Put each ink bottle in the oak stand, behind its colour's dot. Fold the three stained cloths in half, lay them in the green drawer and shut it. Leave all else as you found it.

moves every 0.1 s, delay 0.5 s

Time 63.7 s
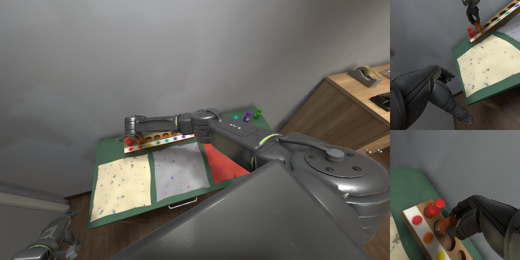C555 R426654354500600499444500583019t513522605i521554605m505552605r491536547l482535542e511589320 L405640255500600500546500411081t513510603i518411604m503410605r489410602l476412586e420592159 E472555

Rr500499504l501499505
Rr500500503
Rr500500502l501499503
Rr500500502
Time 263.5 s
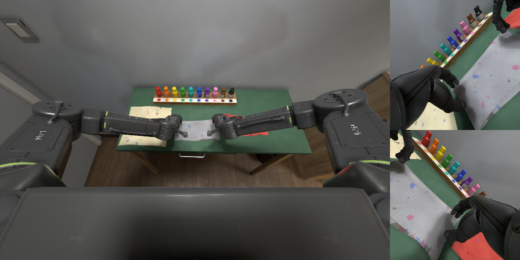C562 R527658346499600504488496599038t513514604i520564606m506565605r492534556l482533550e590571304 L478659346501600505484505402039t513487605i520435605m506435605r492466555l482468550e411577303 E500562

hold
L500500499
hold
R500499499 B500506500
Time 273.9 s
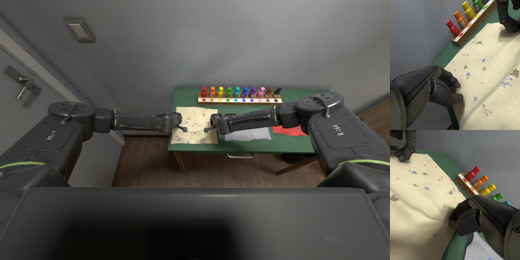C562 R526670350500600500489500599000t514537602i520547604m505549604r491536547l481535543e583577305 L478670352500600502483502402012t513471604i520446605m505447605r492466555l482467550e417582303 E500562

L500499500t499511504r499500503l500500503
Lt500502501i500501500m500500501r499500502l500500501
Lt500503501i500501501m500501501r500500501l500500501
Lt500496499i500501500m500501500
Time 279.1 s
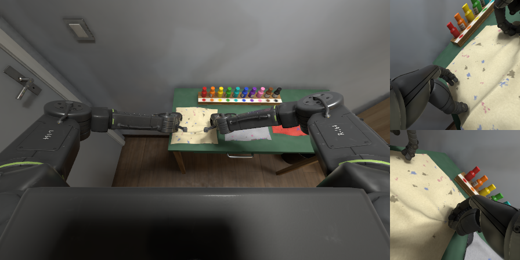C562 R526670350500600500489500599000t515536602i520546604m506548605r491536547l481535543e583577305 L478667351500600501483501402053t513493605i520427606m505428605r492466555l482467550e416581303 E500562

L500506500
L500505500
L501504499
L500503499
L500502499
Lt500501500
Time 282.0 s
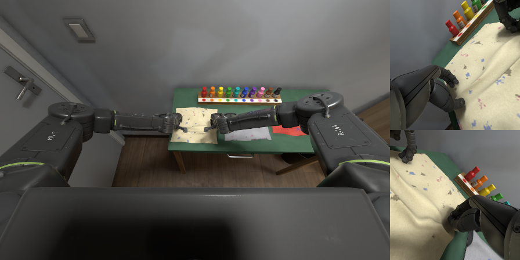C562 R526670351500600500489500599000t513538604i520543606m505542605r491534555l482533550e583577305 L478670352500600501483501401037t512483604i520433605m505433605r492466555l482467549e417583303 E500562

Rt503523489m499487493r500500498l501500498 Lt503474491i499515497m500513496r500500497l501500498
Rr500500498l501501498 Lt501488496i499512498m500508498r500500498l501499498
Ri494488494r500500498 Lt499502503i500505500m500502501r500500498
Rr500500498l500500498 Lt498508505i500501500m500499502r500500498l500500498
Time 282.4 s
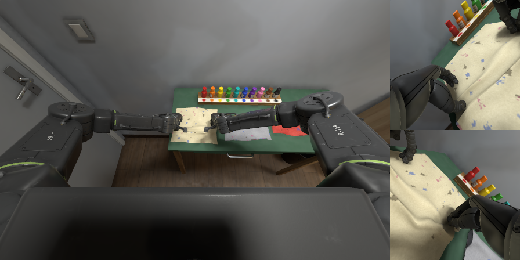C562 R526670351500600500489500599000t513540604i521543606m505541605r491534555l482533549e583577305 L478670351500600501483501402036t513483604i520434606m505434605r492466555l482467550e417583303 E500562

Ri494489495r500500498l500500498 Lt498509505i500500501m500498503r500500498l500500498
R500499499r500500498 L500499499i500501501r500500498
Rr500501498l500500498 Lt500503501m500501500r500500498l500500498
Rr500501498l500501498 Lt500500501i500502500m500502500r499499498l500499498
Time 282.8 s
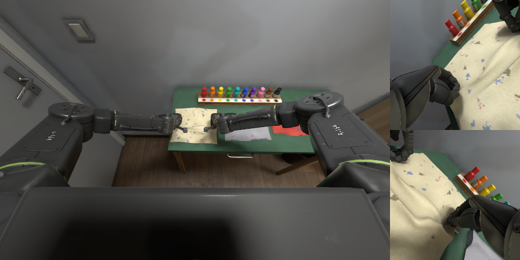C562 R526670351500600500489500599000t514542604i521540605m505539605r491534552l482534547e583577305 L478670351500600501483501402000t515455596i519448603m505449601r492466552l483466547e417583303 E500562

Ri494488494
Rr500501499 Li500502500
R500500499 Lt500502501r500499499
R500499499t502520490i495489495r500501499 Lt500499500i500503499m500501500r500499500l500500501
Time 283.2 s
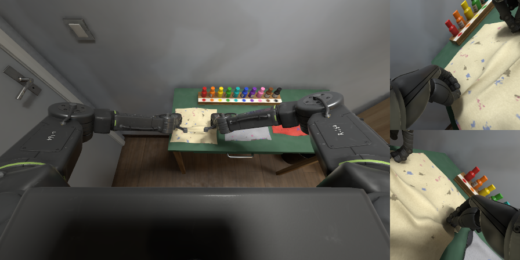C562 R526669351500600500489500599000t514542604i521540605m505539605r492534549l482534545e583577305 L478670351500600501483501402003t513463601i519448605m505448604r492466549l482466544e417583303 E500562

R500496499t502519491i495490496m498489494 L500501499t501494497i500506498m500504498r500499501
R500492499t502518491 Lt501490496i499507498m500506498r500499500
R500489500t502518492m498490494 L500501499i499506498
R500489500t502517493i497489496m498492495 Ll500500499
Rt500502498i500502500m500504499r500499501l500500501 Li499506498m500503499
Rt499483501i501520502m501521501r500498505l501499505 Lt499508504i501500501m500499502r500502508l501502507
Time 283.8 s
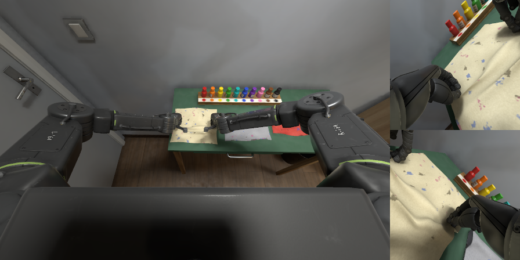C562 R526669351500600500489500599000t513542604i520541605m505539605r492536547l482535543e583577305 L478670351500600501483501402000t513462602i519450604m505450604r491465547l482465543e417583303 E500562

Rt498466501i499529500m500531501r500498507l500499504 Lt499506504i501501501m500501502l501502507
Rt499468502i499527500m500528501r500499506l500499505 Lt499504503i501502501m500502502
Rt499478500i498516499m498516499 Lt500499501i500504500m500504500
Rt500490499i499506499r500500502l501499502 Lt500497500i500505500m500505500
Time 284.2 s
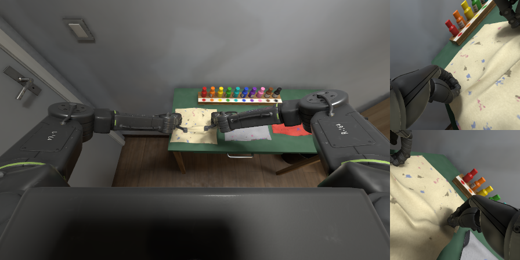C562 R526666351500600500489500599000t514541604i521540605m506539606r492536547l482535543e584575305 L478670351500600501483501402000t514458600i519451604m505453603r492464547l482465543e417583303 E500562

Rl500500501 Lt500496500i500505500m500501500
Rl500500501 Li500506500m500499500
Li500507498
Lt500492497i499507497m500506498
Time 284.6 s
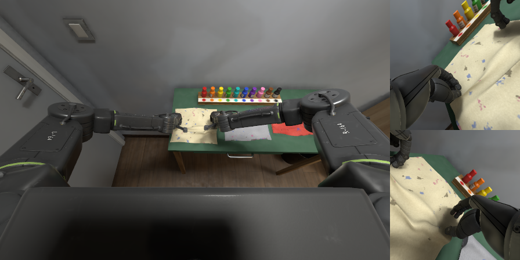C562 R526666351500600500489500599043t513513605i521570606m506569606r492534554l482533548e584575305 L478670352500600502483502401000t513463604i520452605m505454605r492466555l482467550e417583303 E500562

Lt501486495i497508497m499510497r500500497l500500498
Lt502480491i496509496m499512495
Ll501500498
Li497509496r500500498l501500498
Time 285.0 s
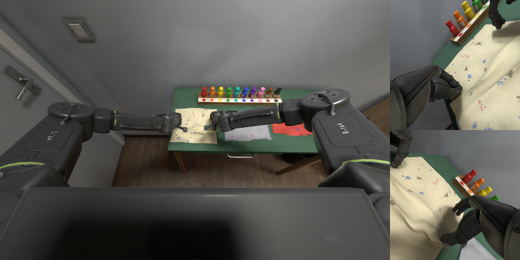C562 R526666351500600500489500599053t513506605i520573605m505572606r492534555l482533550e584575305 L478670352500600502483502401000t513462605i521455606m505455605r492466555l482467550e417583303 E500562

Lr500500498
Lr500500498l500500498
Lr500500498l500500498
L500500499t502478490i496511495m498510495r500500498
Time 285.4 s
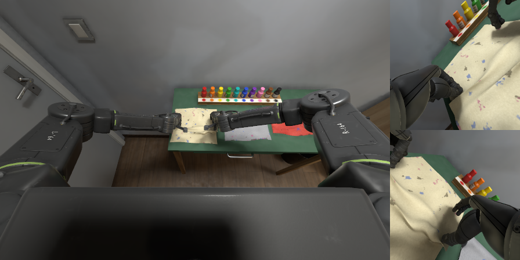C562 R526666351500600500489500599054t513506605i520573605m505572606r492534555l482533550e584575305 L478670352500600501483501401000t513461605i520459605m506458605r492466553l482467548e417583303 E500562

L500496500r500500498l500500498
R500499500499500500500 L500492503499500500500r500499498l500499498
R500498502497500500500 L500487507496500501500i499512495
R499497504495500499500t500496500i500504500m500504500 L500486509494500501500t505481492i500511496m502508496
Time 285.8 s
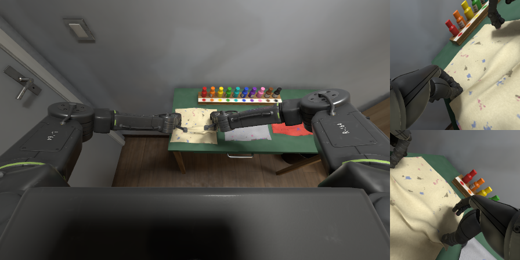C562 R526666351500600500489500599054t513506605i520573605m505572606r492534555l482533550e584575305 L478670351500600501483501402000t513460604i520458605m506459605r492466551l482467546e417583303 E500562

L500490506t504498499i503501500m503497500r500500502l500500501
Lt503524502i504485502m503480502r500501505l500501503
Lt502534501i503468500m501469501l500501505
Lt502536500i502469499m501472500
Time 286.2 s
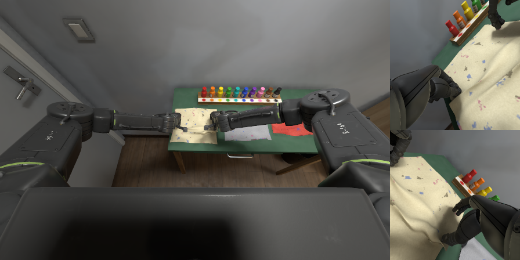C562 R526666351500600499489501599054t513506605i520573605m505572606r492534555l482533550e584574305 L478668352500600500483500402000t510459604i516458605m502460605r492466548l482466544e416581304 E500562

L500499499m501482498r500500502l500500503
Li500491498r500500502
hold
Lr500500502l500500501
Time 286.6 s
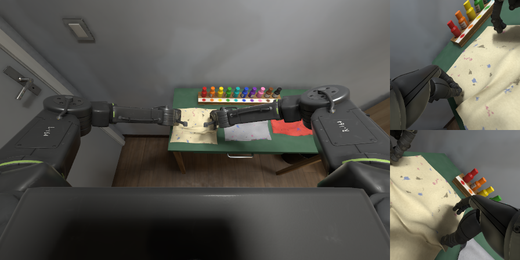C562 R526665352501600495489505599061t513503605i520576605m505576606r492534555l482533550e583573306 L478665354499600495483495402007t512469605i519451607m504448606r492466551l482467545e417578305 E500562

hold
R500500499 L500500499
R500503499499500500500 L500503498499500500500
R500506499 L500506498
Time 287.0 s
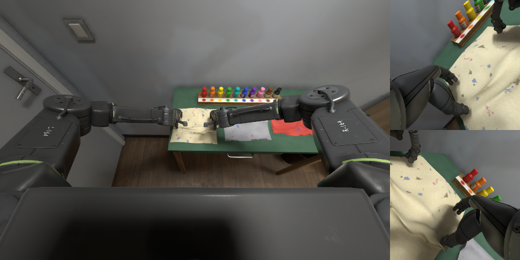C562 R526665352501600495489505599061t513502605i520576605m505576606r492534555l482533550e583573306 L478665354499600495483495402060t513497605i520424605m505424605r492466554l482467549e417578305 E500562

R500508499 L500508498
R500508499499500500500 L500509499499500500500
R500506501 L500507500
R500505502 L500505502
R501502504 L500502504
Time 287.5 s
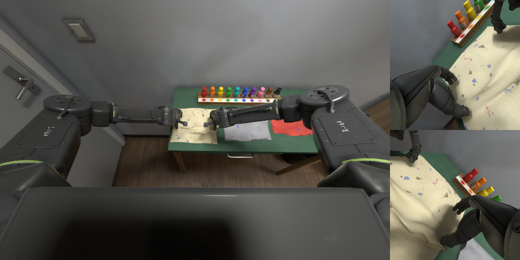C562 R526666352501600495489505599061t513502605i520576605m505576606r492534555l482533550e582574307 L478666354499600495483495402062t513498604i520424605m505424605r492466556l482467550e418579305 E500562

R501501506 L500501507m500499501
R501501508e493498504 L500501508
R500501509m500503500 L500501510
R500500509 L499501510m500495501
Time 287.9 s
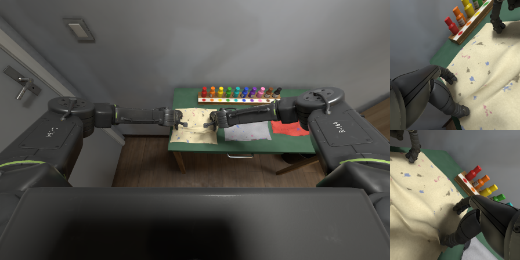C562 R526669352501600494489506599061t513502605i520576605m505576606r492534555l482533550e581575306 L478669354499600494483494402062t513498604i520424605m505424605r492466556l482467550e419580305 E500562

R500500508m501506500 L499500509i500498500m501494501
R500499507 L499499507m501492501e506496504
R500497504501500500500m500505500 L500497504501500500500
R500494500502500501500 L500495500502500500500i501500500m500492500
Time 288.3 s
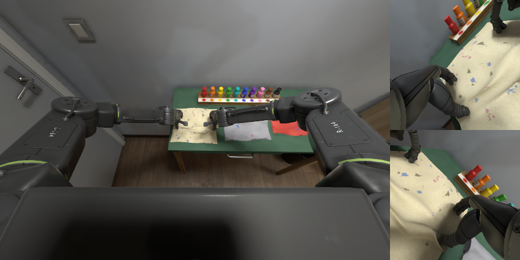C562 R526669355501600494489506599060t513502605i520576605m505573605r492534555l482533550e579575308 L478669357499600494483494402060t513498604i520425605m505428605r492466556l482467550e420581306 E500562

R500492497503500501500m500501500 L500492497503500500500i500501500
R500491495504500501500m500498500 L500490495503500500500m499500500
R500491495 L500491495503500499500m500503500
R500495496502500500500 Lm500504500
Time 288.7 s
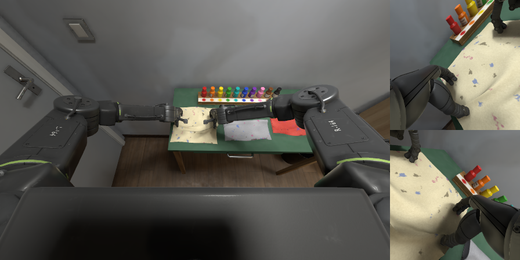C562 R526669357501600494489506599061t513502605i520576605m506577605r492534555l482533550e578574308 L478669360499600494483494402061t513498604i520423605m506426605r492466556l482467550e422580307 E500562

R500497498
L500499499
hold
hold
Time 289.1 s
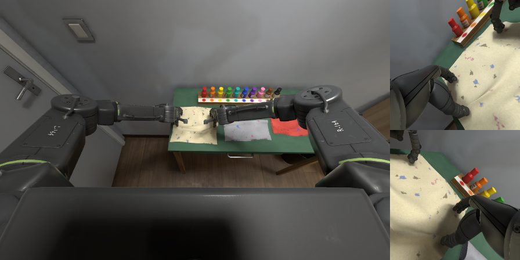C562 R526667357500600497489503599062t513502605i520576605m505578605r492534555l482533550e581574307 L478667359499600497483497402064t513498604i520424605m505420605r492466556l482467550e419579306 E500562

hold
hold
L500500498
hold
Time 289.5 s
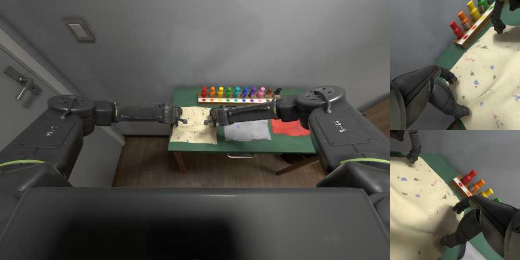C562 R526666356500600498489502599062t513502605i520576605m505577605r492534555l482533550e581574307 L478666358500600498483498402062t513498604i520424605m506423605r492466556l482467550e419579306 E500562

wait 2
R500501492501500500500t500503500i500497500m500497500 L499501493501500500500t500497500i500503500m500503500
R500503485502500500500t500504500 L499502488503500500500t500494501r500500499
R500505484t500501500 L499504487t500498500m500502500
R500506488t500503500i500497500m500498500 L500504491t500496500i500503500m500502500
R500506494t500511500i500494500m500494500r500500498l501500498 L500505495t500489499i500507500m500506499r500500498l501500498
R500506497t500502500i500498500m500498500r499500500l501500500 L500506498t500498500i500502500m500502500r500500501l501500500
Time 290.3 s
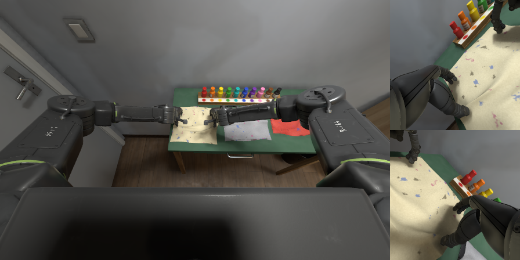C562 R526666356500600499489501599061t513503605i520576605m505576605r492534555l482533550e582574306 L478666358500600498483499402061t513498604i520424605m506424605r492466556l482467550e418579305 E500562

R500507498t500498500i500502500m500501500r500500501 L500507499t500503500i500498500m500499500
R500506499l500500501 L500506499l500500501
R500504499501500500500
hold
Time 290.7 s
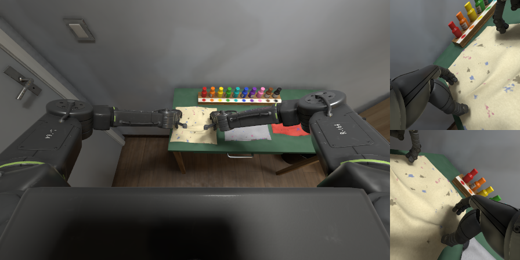C562 R526668352500600500489500599051t513508605i520571605m505572605r492534555l482533550e583577305 L478668355500600501483501402050t513491605i520429605m505428605r492466554l482467549e417581304 E500562

Rt500498500 Lt500503500
Rt500497499
Rt500503500i500498500m500498500 Lt500497500i500502500m500501500
Rt501512499i500493500m500494500r500500498l500500498 Lt500490499i500506500m500505500r500500498l500500499
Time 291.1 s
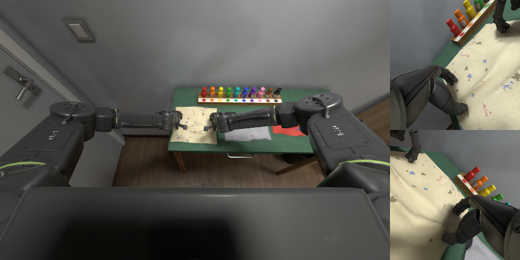C562 R526670352500600500489500599052t513507605i520573605m505572605r492534556l482533550e582578305 L478670355500600501483501402052t513492605i520428605m505428605r492466556l482467550e418583303 E500562

Rt501521498i499489500m500490499 Lt501482498i500509500m500508499l500500498
Rt501522497i499490499m500490498r500500497 L500501500t501481497i499509499m500510498r500500497
Rt502521496i499489498m500491498l501500498 Lt501484497i499509499m500510498l501500498
R500502500t501510498i500491499m500494500r500500498 Lt500494499m500506500r500500498l501499498
Rt500500501m500497501r500500498l501500498 L499500499t500501501i500505500m500502501r500500498
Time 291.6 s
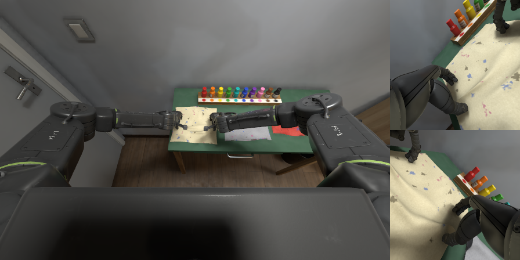C562 R526670352500600500489500599050t512508604i520571605m505571605r492534555l482533550e582578305 L478670355500600501483501402049t513491604i520430605m505428605r492466555l482467550e418583304 E500562

R501501497t499495502i500494500r500500498l500500498 Lm500501501r500500498l500500498
Rt499495502r500500498 Lt499504501r500500498l500500498
Rm500500501r500501499l500501499 Lt499503501r499499499
Rt500497501i500496500 Lt499503501i500502500m500499500l500499500
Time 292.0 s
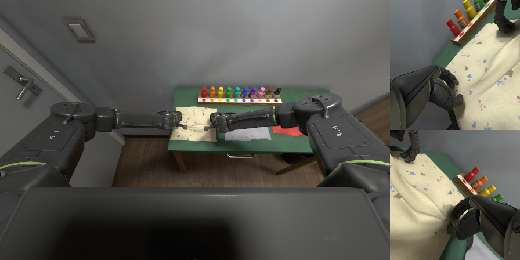C562 R526670352500600501489499599019t514530601i520564604m505559603r492533552l483533547e582578304 L478670355500600501483501402020t514472602i519437605m505440603r492466552l483467547e418583303 E500562

Rt500493501i500499500m500503501r500500501l500500501 Lt500506501i500500501m500497501r500500502l500500501
Rt499489501i500502500m500506500r499500503l501498503 Lt500510501i500497500m500495501r500500504l501502503
Rt499488501i500503500m500507500l500499504 Lt500510501i500496500m500495501l500501504
Rt499488501m500506500r500500502 Lt500509501r500500504
Rt500488501i500503500r500500502l500500502 Lt500508500i500497500m500496500r500500502l500500502
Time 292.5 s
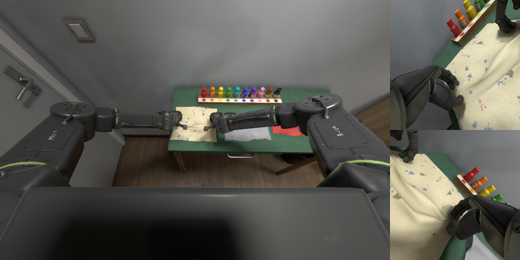C562 R526670352500600501489499599021t513526603i520562605m505558605r492534550l482534545e583578304 L478670355500600501483501402024t513476603i520438605m505440604r492466550l482466545e418583303 E500562

Rt500488501 Lt500509500
Rt500488501r500500502l500500501 L500501499i500499500
R500502498t500498500i499500500 Lt500499500i500501500m500501500
Rt500507499i499496500m500496500r500501500l500500499 Lt500488499i500505500m500505500r500500499l500500499
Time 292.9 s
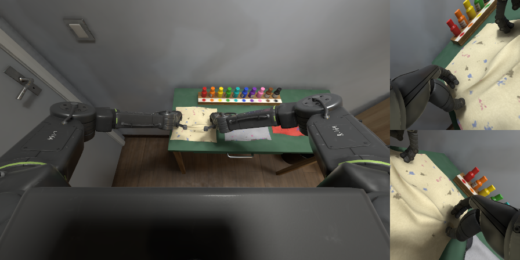C562 R526670352500600501489499599032t513520604i520564605m505565605r492534553l482533549e583578305 L478670355500600501483501402034t513482604i520435605m505437605r492466554l482467549e418583304 E500562

Rt501515497i499491499m500492499r500500498l501500498 Lt501480497i499509499m500508499r500500497l500500498
Rt502520495i499489498m500490498 Lt502478495i499510498m500509498l501500498
Rt502517495i499489498m500492498r500500498l501500498 L500501500t502483495i499511498m500509498l501499498
Rt501509498i499489499m500494499r500500498l501500498 Lt500494499i500507499r500500498l501499498
Rt499500501i500493499m500498500r500500498 Lt499503502i500503500m500502500r500500498l500500498
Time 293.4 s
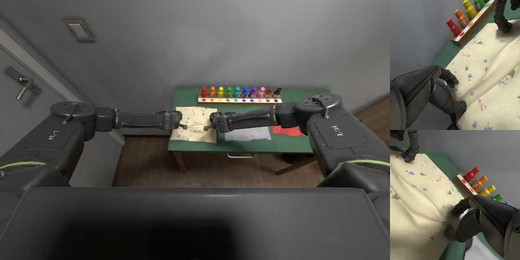C562 R526670352500600501489499599036t513517604i520566605m505566605r492534555l482533550e582578305 L478670355500600501483501402039t513486604i520435605m505435605r492466555l482467550e418583304 E500562

Rt499495503i500495500m500501501r500500498l500500498 Lt499506503i500502500m500500501r500500498l500500498
Rt499494503 Lt499506502m500499501
Rt499493502i500497500l500501500 Lt499506502i500501501m500499501l500499500
Rt499491502i500499500m500502501r500500502l500500501 Lt499509502i500499501m500497501r500500503l500500502
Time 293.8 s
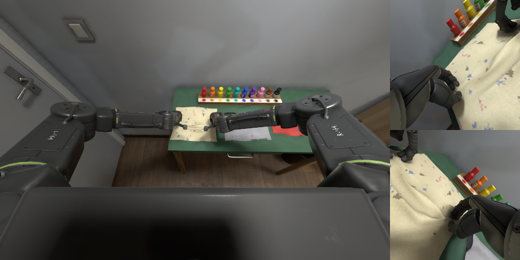C562 R526670352500600501489499599009t514537599i519560604m505556603r492534553l483533548e582578304 L478670355500600501483501402006t515463599i519444604m505446603r492466553l483467547e418583303 E500562

Rt499489502l500500503 Lt499511502i500497501m500496501
Ri500500501m500502501 Lt500510502m500497501
Rt500493502r500500502l500500502 Lt500510502r500500502l500500501
R500502499t500497501i500498500m500498500r500500503l500500502 Lt500506502i501500501m500502501r500500502l500500503
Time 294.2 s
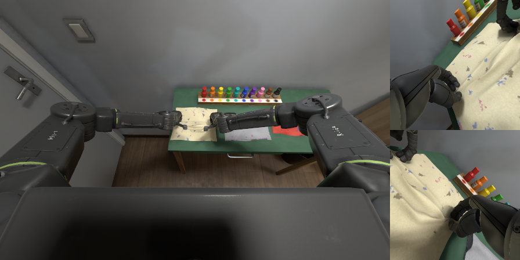C562 R526670352500600501489499599011t513533602i520558605m505556604r492534551l483533546e582578305 L478670355500600501483501402010t513468602i520445604m505446604r492466550l482467545e418583303 E500562

Rt500503500m500498500 Lt500498500i500502500m500502500
Rt501511497i499494498m500495498r500501499l500500499 Lt501491497i499506498m500505498r500500499l501500500
Rt502519494i499490497m499492497r500500497 Lt501488497i499507498m499506498r500500497l501500498
Rl501500498 L500501500t500494499i500504499m500503499
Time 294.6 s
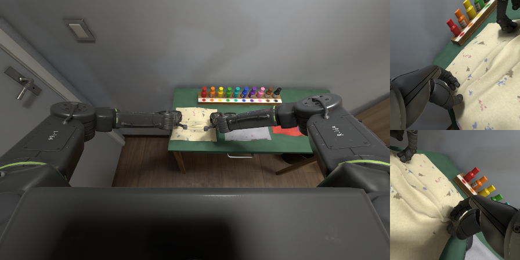C562 R526670352500600501489499599021t513525604i520558605m505558605r492534553l482533548e582578305 L478670355500600501483501402018t513473603i519444605m505443605r492466553l482467547e418583304 E500562

Rt502513495i500494498m500495498r500500498l501501498 Lt500493498i500505499m500503499r500500498l500500498
Ri500495499m500495499r500500498 Lt501490496i499507498m500505498r500500498l500500498
Rt501509497r500500498l500500498 L500500499t501489496i499507498m500506498r500500498
Ri499495499r500500498l500500498 Li499507498r500500498l500500498
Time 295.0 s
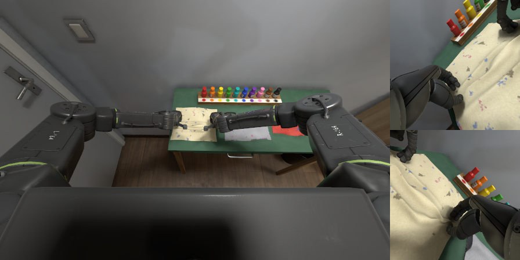C562 R526670352500600501489499599015t512526604i519555605m505554604r492534554l482533549e582578305 L478670355500600501483501402010t513469602i519446605m505446604r492466554l482467549e418583304 E500562

Rt501510496i499494499m500494498r500500498 Lt501491497m500505499r500500498
Rt501511496m500493498r500500498l500500498 Lt501491496i499508498r500499498l500499498
R501501499i499493498l500501498 Lm499506498
Rt501512495m499492497r499501498 L500501500t500490495i499509497
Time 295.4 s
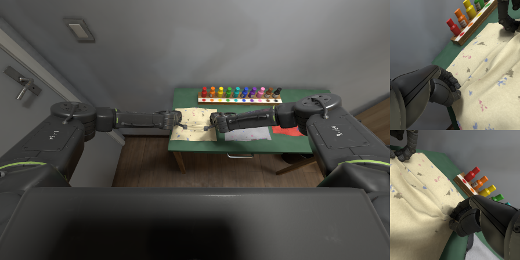C562 R526670352500600501489499599001t514537601i520550603m505551603r492534551l483534547e582578305 L478670355500600501483501402000t514462601i519450604m505451603r492466551l482467546e418583304 E500562

Ri499492498 Lr499499499l500499499
Rl500501499 Lm500505498
Rr500501499
Rt501513494i499492497m500492497 Lm500505498r500499499
Rr500501500
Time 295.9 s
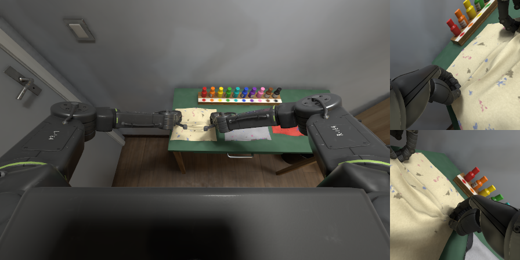C562 R526670353500600501489499599001t514537602i519549604m505550604r492534548l482534543e582578305 L478670356500600501483501402000t514461601i520450604m505452603r492466548l482466544e418583304 E500562

Rr500501500
R501499499e498496503 L500498499t500489495
R500493498 L500492498
R500486498 L500486497i498509497e495491503
R500480498m500492497 L500479497e493486504
R500476497t501514494 L500476495e493485504
R501475496 L500475495e492485503
R500475495i498492497 L499476494
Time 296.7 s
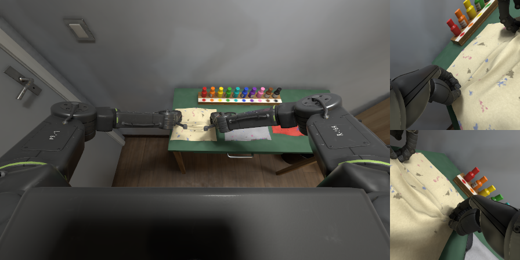C562 R526670353500600501489499599001t514536602i520549605m505550604r492536547l482535543e582577305 L478670355500600501483501402000t515461601i520451604m505453603r492464547l482465543e418582304 E500562

R500476493499500500500 L500476492
R500476492i499491497m499492496 L500477490
R500477489 L500477488
R500477486 L500478484499499500500
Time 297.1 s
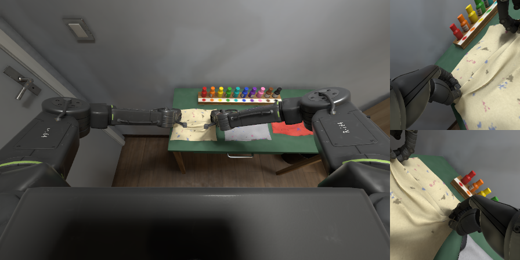C562 R526663352500600501489499599000t514536602i520549605m506549604r492536547l482535542e585572306 L478663354500600501483501402000t514461601i519451605m505454603r492464547l482465543e415577304 E500562

R500478483t501515494e509486499 L500477481
R500479480 L500479478
R500481477500499500500 L499481476e490490497
R500482476m499492497 L499483474
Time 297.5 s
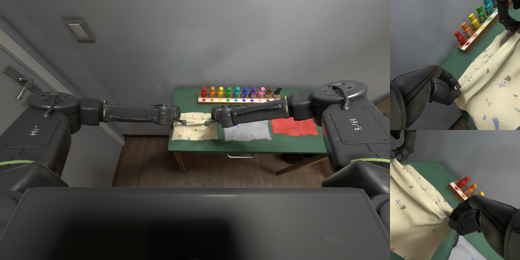C562 R526654350500600500489500599000t514536602i520548605m506549604r492536547l482535542e589567305 L478655352500600501483501402000t514461601i519451605m505454603r492464547l482465543e411573304 E500562

R501484475 L499483474
R500484475t501515493i498490497 L500484473
R500485475 L500484473500499500500
R500485476t501515493 L500486474
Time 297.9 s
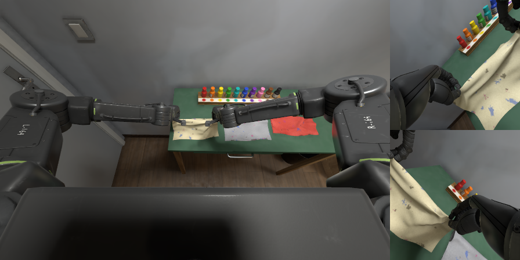C562 R526647344500600500489500599000t515537603i520548605m505548604r492536547l482535542e592563305 L478647345500600500484500401000t514461601i519451605m505454603r492464547l482465543e407570303 E500562

R500487478500499500500t501516493m500493497e506494498 L500487476e495496498
R500488481 L500489480
R500491484i497490496 L500491484
R500493489 L500493489
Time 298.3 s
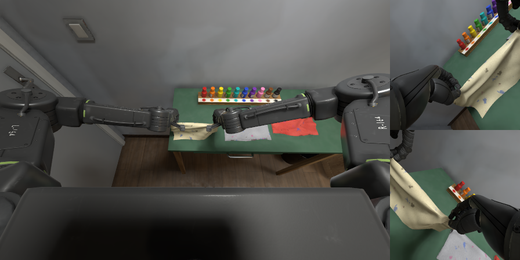C562 R526641335500600501488499599000t514537603i520548605m504546604r492536547l482535542e596561303 L477641336500600500484500401000t514461601i519451605m505454603r492464547l482465543e403569301 E500562

hold
Rt501516492
hold
hold
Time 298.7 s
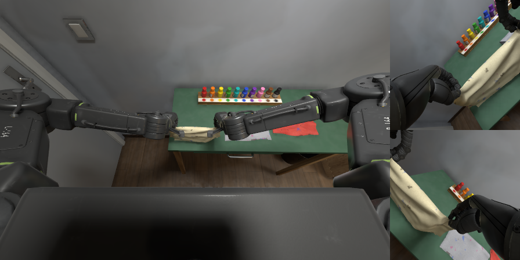C562 R526636328500600501488499599000t514537603i520548605m504545604r492536547l482535542e598559302 L477636329500600501485501401000t514461601i519451605m505454603r492464547l482465543e401567300 E500562

hold
hold
hold
hold
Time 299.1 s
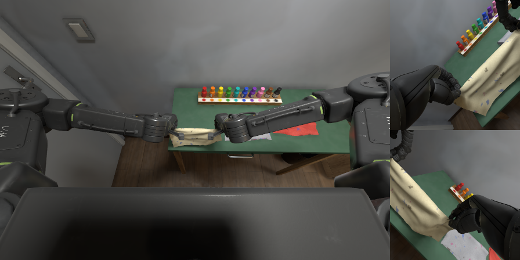C562 R526635326500600501487499599000t514537603i519548605m504545604r492536547l482535542e598559302 L477635327500600500485500401000t514461601i519451605m505454603r492464547l482465543e401567300 E500562

hold
hold
hold
hold
